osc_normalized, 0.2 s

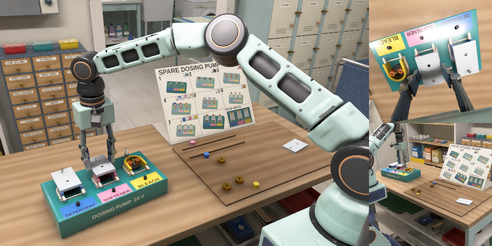R 556 372 118, 0 0 -100, -12 99 0, 57. Base. Camera -208 512 635, 78 -43 -46, -47 -88 3

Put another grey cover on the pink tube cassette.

[0.000, -0.002, -0.033, 0.000, 0.000, 0.000, 0.32, 0.000, 0.000, 0.000]
